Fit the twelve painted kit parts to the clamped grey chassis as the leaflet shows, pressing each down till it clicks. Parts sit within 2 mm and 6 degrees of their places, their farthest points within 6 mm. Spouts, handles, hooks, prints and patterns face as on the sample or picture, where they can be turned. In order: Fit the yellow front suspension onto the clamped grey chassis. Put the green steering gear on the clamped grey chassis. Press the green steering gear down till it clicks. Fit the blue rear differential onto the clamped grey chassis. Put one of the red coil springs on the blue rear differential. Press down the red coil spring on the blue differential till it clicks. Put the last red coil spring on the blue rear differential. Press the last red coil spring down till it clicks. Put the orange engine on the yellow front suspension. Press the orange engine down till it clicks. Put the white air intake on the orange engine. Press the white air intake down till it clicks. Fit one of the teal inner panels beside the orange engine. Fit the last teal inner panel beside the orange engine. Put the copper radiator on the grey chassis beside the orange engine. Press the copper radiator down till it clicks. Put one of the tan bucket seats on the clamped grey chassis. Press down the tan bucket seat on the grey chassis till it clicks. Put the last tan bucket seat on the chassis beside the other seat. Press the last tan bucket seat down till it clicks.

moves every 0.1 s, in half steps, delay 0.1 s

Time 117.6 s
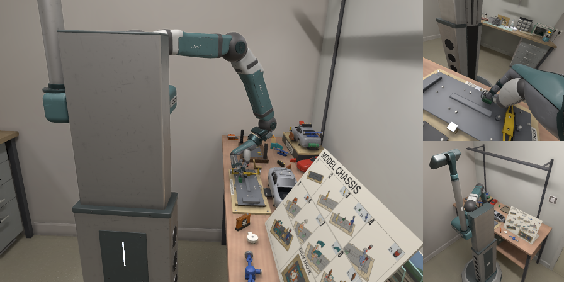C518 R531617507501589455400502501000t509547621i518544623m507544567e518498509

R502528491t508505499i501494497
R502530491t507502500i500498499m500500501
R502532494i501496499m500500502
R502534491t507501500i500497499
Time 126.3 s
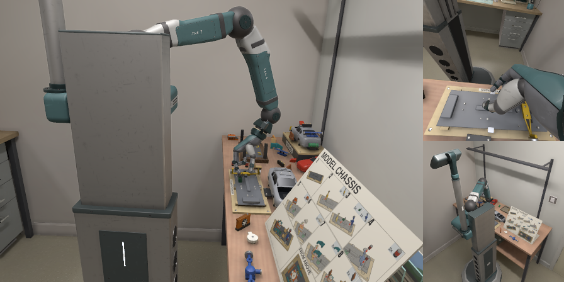C518 R533607490506584446415533541016t515525625i515568626m507543574e520475495

R499492441493552468500
R497490442495552469500
R496490444495552469500
R495492445496554470500
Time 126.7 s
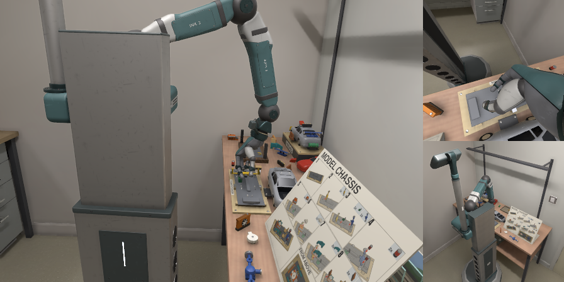C518 R533605477503580441447552567016t515525625i515568626m507543574e520466484

R492492445495554472500
R490490447497554473500
R489490451498550475500
R490492462499542480500
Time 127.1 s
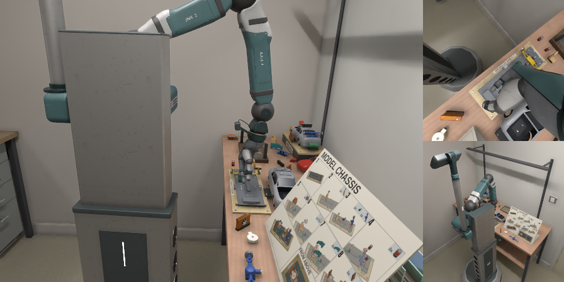C518 R531603467496579439484560579016t515525625i515568626m507543574e519461475

R493496475499530486500
R496498486499516492500
hold
hold
